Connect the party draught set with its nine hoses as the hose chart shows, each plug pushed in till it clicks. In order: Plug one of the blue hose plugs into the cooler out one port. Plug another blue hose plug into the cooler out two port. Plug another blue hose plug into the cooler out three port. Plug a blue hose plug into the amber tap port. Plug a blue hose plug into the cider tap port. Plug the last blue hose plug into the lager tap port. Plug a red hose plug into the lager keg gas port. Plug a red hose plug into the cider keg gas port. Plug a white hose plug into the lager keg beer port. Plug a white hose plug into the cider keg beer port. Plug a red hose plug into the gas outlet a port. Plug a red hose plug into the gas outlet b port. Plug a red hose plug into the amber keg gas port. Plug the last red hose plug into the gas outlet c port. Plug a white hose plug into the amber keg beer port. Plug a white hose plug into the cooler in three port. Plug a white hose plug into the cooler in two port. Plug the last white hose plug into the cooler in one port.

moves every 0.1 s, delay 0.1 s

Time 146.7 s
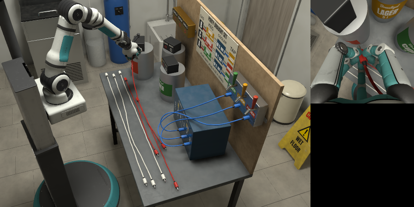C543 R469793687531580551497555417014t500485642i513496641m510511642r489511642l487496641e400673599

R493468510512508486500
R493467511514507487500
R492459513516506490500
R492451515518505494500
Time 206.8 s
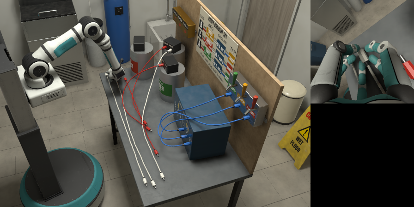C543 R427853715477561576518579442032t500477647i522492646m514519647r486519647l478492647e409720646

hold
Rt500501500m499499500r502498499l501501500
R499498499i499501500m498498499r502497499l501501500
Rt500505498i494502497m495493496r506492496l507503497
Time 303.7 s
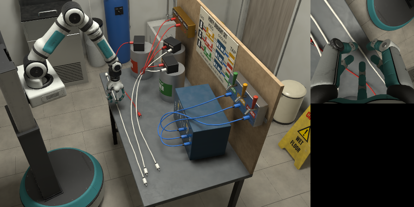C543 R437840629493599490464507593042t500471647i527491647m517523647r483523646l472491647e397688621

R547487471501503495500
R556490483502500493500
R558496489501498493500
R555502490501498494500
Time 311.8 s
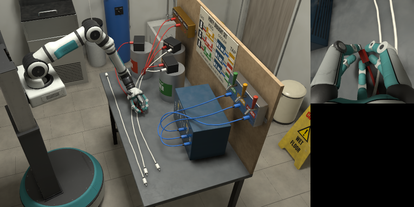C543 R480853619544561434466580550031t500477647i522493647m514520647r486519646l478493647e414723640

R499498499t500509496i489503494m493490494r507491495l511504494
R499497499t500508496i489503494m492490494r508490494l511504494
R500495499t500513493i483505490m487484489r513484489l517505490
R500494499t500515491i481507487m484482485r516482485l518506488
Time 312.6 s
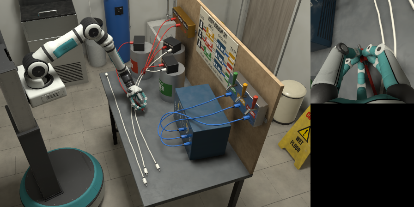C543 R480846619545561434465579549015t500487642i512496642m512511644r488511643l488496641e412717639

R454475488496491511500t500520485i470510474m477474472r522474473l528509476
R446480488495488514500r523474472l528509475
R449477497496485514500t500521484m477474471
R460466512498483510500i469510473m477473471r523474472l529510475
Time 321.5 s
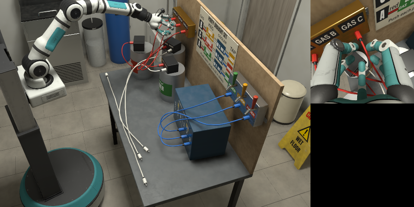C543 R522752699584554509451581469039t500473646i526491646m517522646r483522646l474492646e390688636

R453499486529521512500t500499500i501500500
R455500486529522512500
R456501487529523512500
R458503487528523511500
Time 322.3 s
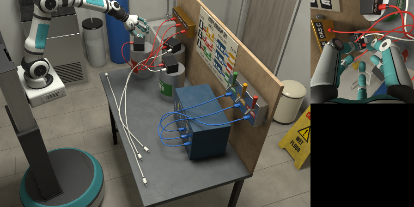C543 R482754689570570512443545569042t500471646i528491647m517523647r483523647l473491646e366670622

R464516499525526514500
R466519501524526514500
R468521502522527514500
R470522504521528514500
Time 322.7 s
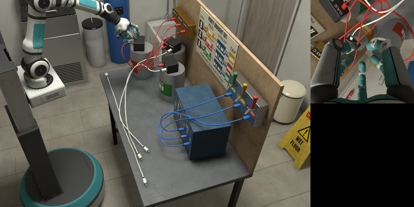C543 R466762689561578515472504596042t500471646i528491647m517523647r483523647l473491646e360668619

R472524507520528514500
R473526508519529514500
R476527510518529515500
R478527510517530515500
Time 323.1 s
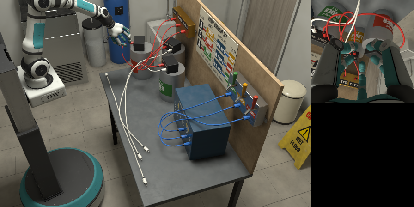C543 R453773693551585515517473595042t500471646i528491647m517523647r483523647l473491646e360668620

R479528511515531514500
R479528512514531514500
R479528513514532514500
R480529513513533514500
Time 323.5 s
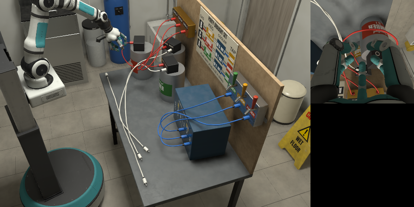C543 R444786698539591515563462567042t500471646i528491647m517523647r483523647l473491646e363671626

R480529512511533513500
R479530513510533513500
R479530513509533513500
R479531513508534513500
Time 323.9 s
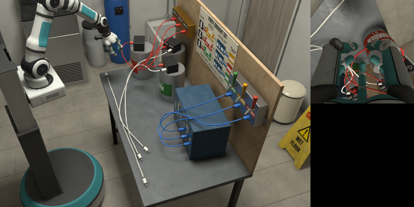C543 R434800705528595514593470520042t500471646i528491647m517523647r483523647l473491646e368675635

R478532514507534513500
R478533514506535513500
R478534514504535512500
R479536513503535511500
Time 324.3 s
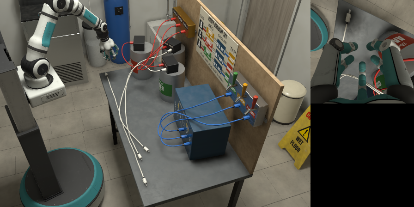C543 R425814712516598512594489467042t500471646i528491647m517523647r483523647l473491646e372682644

R479539513502535511500
R481540512501535511500
R485539509500532509500
R489536506500527507500
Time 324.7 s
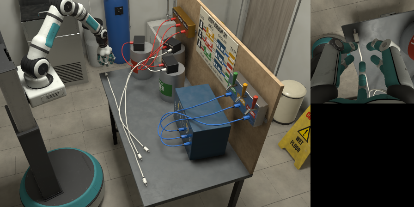C543 R416832718505599509564504423042t500471646i528491647m517523647r483523647l473491646e376693655

R494530502500522506500
R498523500499517504500
R500512499499509502500
R500503499500503501500
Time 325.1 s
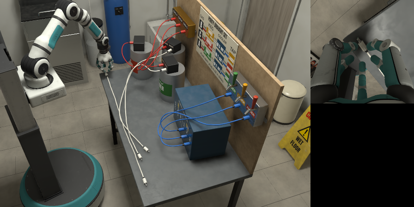C543 R413846720498600507533507406042t500471646i528491647m517523647r483523647l473491646e380703662

hold
hold
hold
hold
R500498499
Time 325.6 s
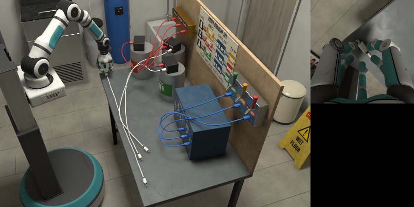C543 R413847720498600506530507405042t500471646i528491647m517523647r483523647l473491646e380704663

hold
hold
hold
R500511498
R500522498501500500500
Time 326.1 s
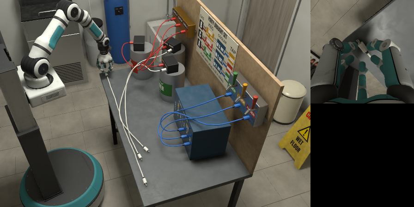C543 R413847720498600507530507405042t500471646i528491647m517523647r483523647l473491646e380704663

R500523498
R500516499t500501500i498500500m499499500r501499500l501501500
R499510500t500504500i495501500m497496500r503496500l504502500
R498507501
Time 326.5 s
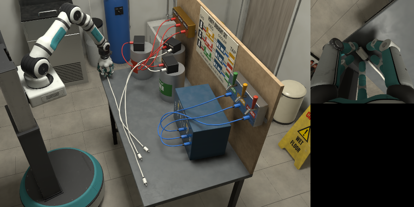C543 R413856720498600507530507405041t500471646i527491647m517523647r484523647l473491646e382710666

R499503501502501500500t500501500i498501500m499499500r501499500l501500500
R500500499503501501500t500500499i499501499m499499499r501499499l501500499
R500499497505500502500t500501499i499501499m499499499r501499499
R500498497508499502500t500501500l501500500
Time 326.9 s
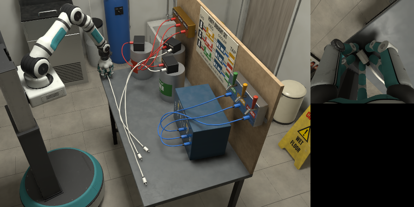C543 R413858721497599510529511405035t500474646i523492646m515520646r485520646l476492646e383711666

R500497497509500503500
R500497497509500503500
R500498497509500503500
R501498497508500503500
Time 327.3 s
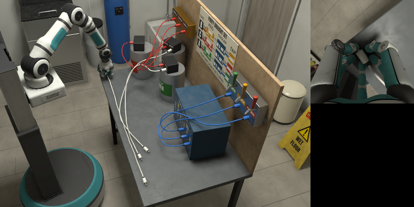C543 R412857720493597523529524407034t500475646i523493646m515520646r486520646l477492646e385709663

R501497497508500502500
R500497497509500503500
R500497496512500504500
R500497496514500504500
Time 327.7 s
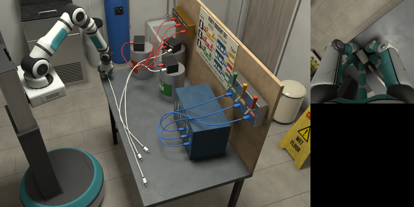C543 R413856720489593536527537411034t500475646i523493646m515520646r486520646l477492646e388708660

R501496496515500504500
R501496496517500505500
R502496496518500505500
R502497495518500505500
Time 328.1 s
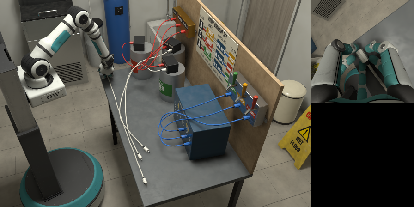C543 R413855719483581556524559423033t500475646i523493646m515520646r486520646l477492646e394710656

R501496495518499506500
R501496495517499506500
R501496496513500504500
hold
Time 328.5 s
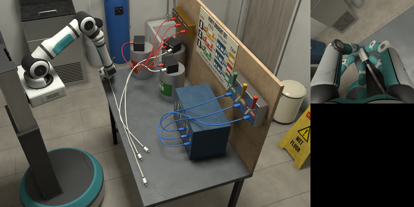C543 R413853718477563574519578440033t500475646i523493646m515520646r486520646l477492646e403716652

hold
hold
hold
hold
Rt500508497i489503495m492490495r507490495l512504495
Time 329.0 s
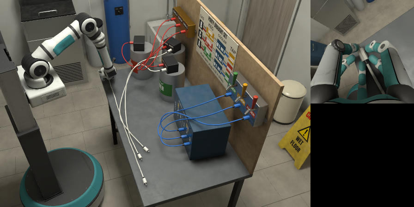C543 R413853718476561576518580442033t500475646i523493646m515520646r486520646l477492646e404718651

Rt500519490i475508485m484479485r516478485l525508485
R500498499t500527483i465511474m478470473r522470473l535512473
Rt500518488i476508482m484479481r516479481l524508481
Rt500511494i483506488m489486489r511486489l518506488
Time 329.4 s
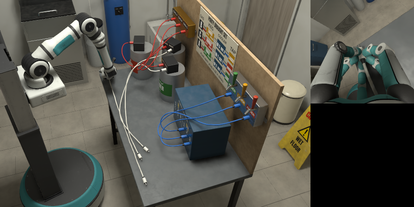C543 R413853718476561576518580442013t500484642i513495641m509511641r491511641l487495642e404717651

R499498499t500510494i484506489m490488490r511488490l516506489
R500495499t500517488i475509479m484480481r516480481l526509479
R500493499t500519486i472509477m483478478r518478478l528510476
R499485498498502501500t500519486i472509476m482478478
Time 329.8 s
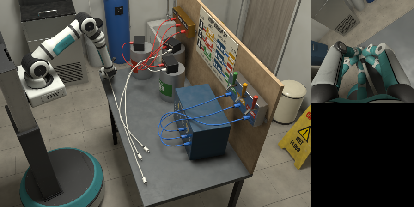C543 R414851718476561576518580442013t500484642i513496641m509511641r491511641l487495642e404717651

R499472498495505502500t500519487r518478478l528510476
R499461499490509502500
R499455499486513502500
R499453499486517502500
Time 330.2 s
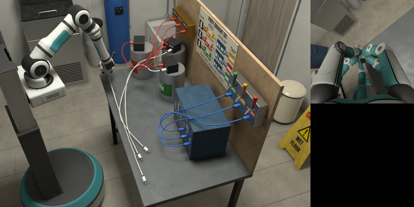C543 R413839717482568571510573432013t500485642i513496641m509511641r491511641l487496642e397705648

R499454499487519501500
R499457499489520501500l529509475
R499459499491522500500
R499461500491523494500
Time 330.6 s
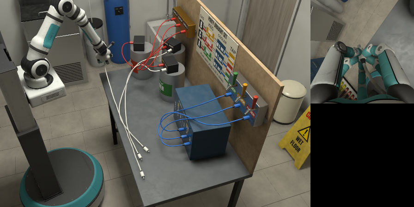C543 R414820717500580560486560421013t500485642i513496641m509511641r491511641l487495642e380685641

R498463500489524487500i472509475
R497471498490520486500
R498481499495513490500
R501489500498509493500
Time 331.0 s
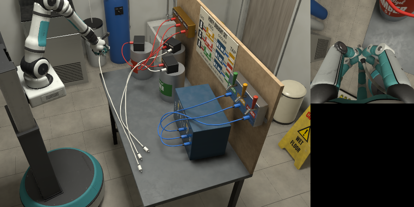C543 R414806716530584545470553421013t500485642i513496641m509511641r491511641l487495642e363674635

R502491500500507493500
R500491499500507493500
R499490499499507494500
R500490499499508494500
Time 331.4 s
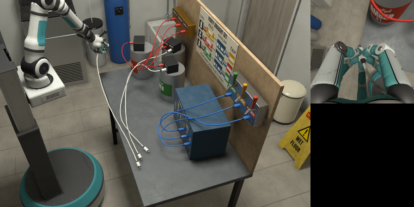C543 R415802717543581540466555424013t500485642i513496641m509511641r491511641l487495642e358672634

R502487499501510494500t500518488i471510475m483478480
R505480500505515494500
R509477500509519494500
R513480501510519494500
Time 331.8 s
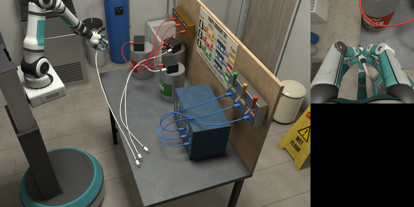C543 R417795717557575534458562434013t500485642i513496641m509511641r491511641l487495642e355672634

R519486502510519494500
R523493504510520494500
R524500504510520494500
R525504504510520493500i471510474m483479479r518479479l529509474
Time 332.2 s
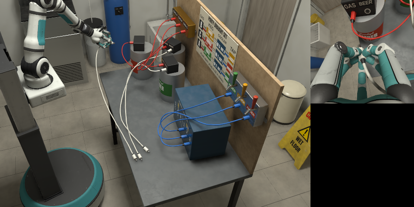C543 R426790718572565525447574459013t500485642i513496641m509511641r491511641l487495642e355673638

R526507504510519492500
R527509503511519492500
R527510502511518491500
R528511501512517490500
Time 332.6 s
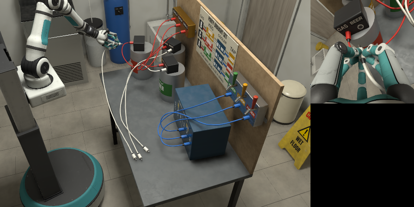C543 R438794720584553511448585487013t500485642i513496641m509511641r491511641l487495641e360681650

R527511501511515491500
R524510499508511493500
R518508498505507495500
Rt500521486i471509477m481475476r519475476l529510476
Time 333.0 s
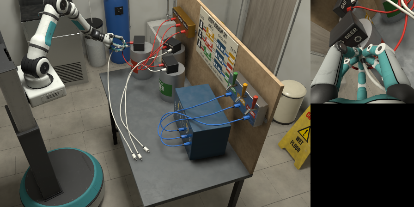C543 R450798720591542500458591509013t500485642i513496641m509511641r491511641l487495641e366692660

R501500498
hold
R500499499t500521485i471510475m481475475r519475475l530510475
hold
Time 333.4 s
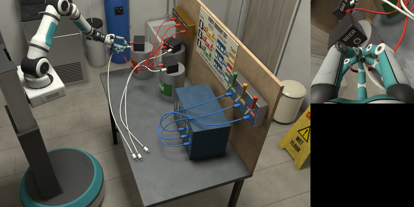C543 R451799720591541499460591510012t500485642i513495642m509510642r491510642l487495642e367694662

hold
hold
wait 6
R502499499502501498500
R504499499504501497500
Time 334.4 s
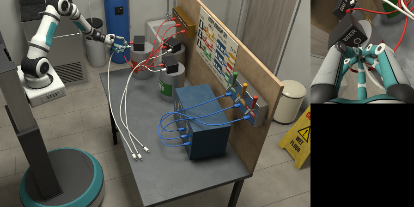C543 R451799720592540499460591510012t500485642i513495642m509510642r491510642l487495642e368694662

R504500499504501496500
R504500498503501496500
R505500499
R506499498
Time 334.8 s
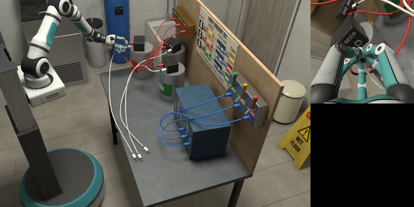C543 R453799720594535500465592515012t500485642i513495642m509510642r491510642l487495642e368696663

R507499498
R508499498
R510499498
R512499498
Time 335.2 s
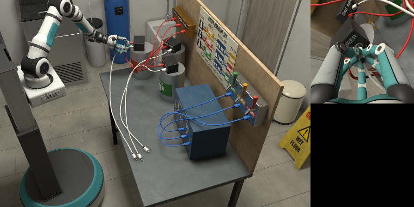C543 R456799720594535500465592515012t500485642i513496641m509510642r491510642l487495642e370697663

R515499498
R515500498
R513500498
hold
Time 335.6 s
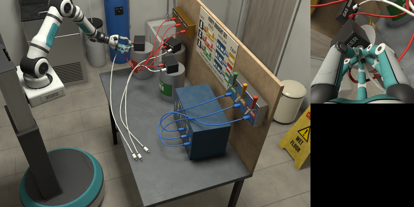C543 R459799720594535500465593515012t500485642i513496641m509511642r491511642l487496642e372698663

R506501499
R502501499500501500500
R500500499
R501499499
